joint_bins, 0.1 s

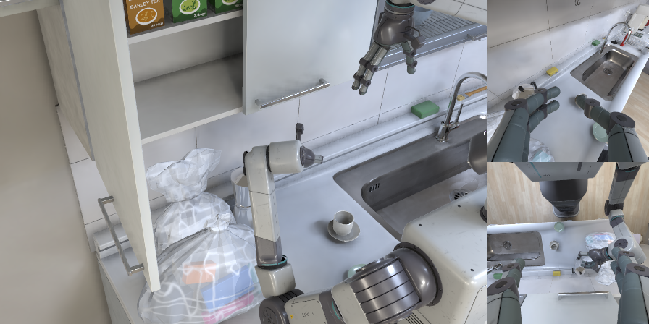R joints 157 9 -99 74 154 -110 -19, 340 14 777, 0 0 -100, 0 100 0, 126, tips 0 -75 146, 12 74 147, -12 74 147. L joints 32 12 -4 118 -131 98 -106, 516 82 456, 52 -61 -60, -75 -66 2, 24, tips 0 21 145, 12 -20 147, -12 -20 147. Torso joints 439. Camera -436 845 1440, 66 -40 -64, -51 -86 1

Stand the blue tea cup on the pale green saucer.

128 128 128 128 128 128 128 255 128 128 128 128 128 128 128 128 128 136 136 134 121 141 130 125 50 128 128 128 128 128 128 128 128 128 128
